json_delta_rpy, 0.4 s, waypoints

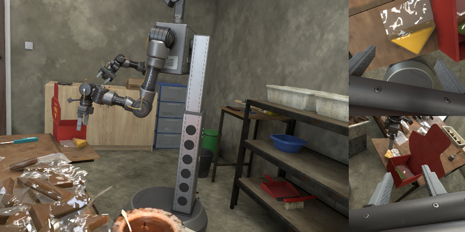R 556 -57 355, -2 90 -43, 77 29 57, 54. L 463 308 126, 12 1 -99, 26 -97 2, 110. Base. Camera -340 1632 522, 21 -96 -19, -97 -23 10

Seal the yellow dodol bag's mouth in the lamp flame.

{"left": {"position": {"x": 1.5, "y": 0.8, "z": -98.1}, "rotation": {"roll": -0.5, "pitch": 6.9, "yaw": -0.2}}}
